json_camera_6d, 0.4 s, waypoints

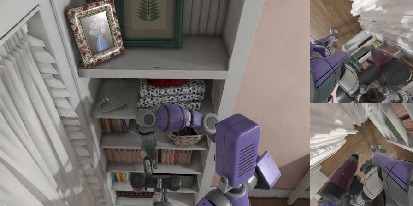R -21 282 926, 17 85 -50, -2 51 86, 75, tips 15 2 125, 24 92 125, 6 92 125, -10 41 66. L 15 311 899, 3 -64 76, 5 -76 -64, 36, tips 14 -23 124, 23 -74 126, 5 -74 126, -12 -78 121. Camera 2285, -1 -74 -68
{"right": {"position": [-0.021, 0.282, 0.926], "rotation": [-0.985, 0.138, -0.100, -0.016, 0.511, 0.860], "gripper": 0.075, "thumb": [0.015, 0.002, 0.125], "index": [0.024, 0.092, 0.125], "middle": [0.006, 0.092, 0.125], "ring": [-0.010, 0.041, 0.066]}, "left": {"position": [0.015, 0.311, 0.899], "rotation": [-0.998, -0.055, -0.008, 0.047, -0.763, -0.645], "gripper": 0.036, "thumb": [0.014, -0.023, 0.124], "index": [0.023, -0.074, 0.126], "middle": [0.005, -0.074, 0.126], "ring": [-0.012, -0.078, 0.121]}}

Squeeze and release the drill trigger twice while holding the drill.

{"right": {"position": [-0.027, 0.245, 0.932], "rotation": [-1.000, 0.028, 0.012, 0.023, 0.451, 0.892], "gripper": 0.079, "thumb": [0.015, 0.000, 0.125], "index": [0.024, 0.094, 0.125], "middle": [0.006, 0.094, 0.125], "ring": [-0.010, 0.041, 0.066]}, "left": {"position": [-0.022, 0.306, 0.907], "rotation": [-0.985, 0.163, -0.065, -0.072, -0.713, -0.698], "gripper": 0.021, "thumb": [0.012, -0.064, 0.106], "index": [0.021, -0.045, 0.116], "middle": [0.004, -0.057, 0.120], "ring": [-0.012, -0.071, 0.120]}}
